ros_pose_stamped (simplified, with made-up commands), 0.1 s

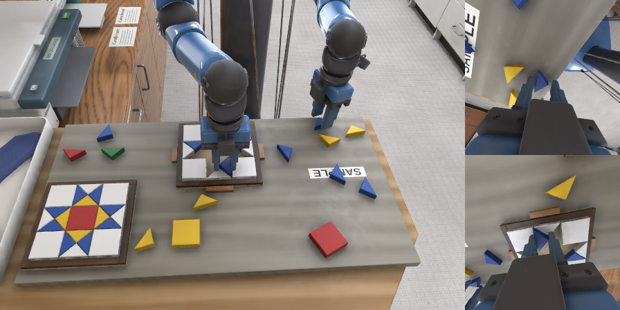R 478 -59 56, 0 0 -100, 6 -100 0, 25. L 322 183 44, 0 0 -100, -93 -38 0, 37. Base. Camera 957 -54 669, -63 2 -77, 0 100 2
right_pose: {position: {x: 0.4784, y: -0.0590, z: 0.0562}, orientation: {x: 0.999, y: 0.032, z: 0.001, w: 0.002}}
right_gripper: {position: 0.0255}
left_pose: {position: {x: 0.3218, y: 0.1826, z: 0.0444}, orientation: {x: 0.830, y: -0.558, z: -0.002, w: 0.001}}
left_gripper: {position: 0.0365}
base: {forward: 0.0000, left: 0.0000, turn_left: 0.000}

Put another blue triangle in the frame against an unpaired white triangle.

right_pose: {position: {x: 0.4786, y: -0.0580, z: 0.0529}, orientation: {x: 0.999, y: 0.032, z: 0.002, w: 0.002}}
right_gripper: {position: 0.0219}
left_pose: {position: {x: 0.3219, y: 0.1827, z: 0.0391}, orientation: {x: 0.830, y: -0.558, z: -0.001, w: 0.001}}
base: {forward: 0.0002, left: -0.0001, turn_left: 0.000}
